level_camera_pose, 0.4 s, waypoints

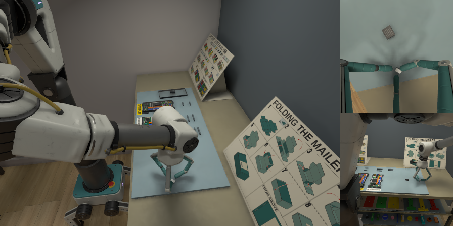R -16 633 398, 0 100 0, 78 0 -62, 23, tips 0 -18 167, 15 8 167, -15 9 168. Base. Camera 633, -2 61 79, 100 4 0
R496658350500600500578500438023t500500500i500500500m500500500 B500500500

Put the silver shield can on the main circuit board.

R496660350500600500579500439022t500501500m500499499
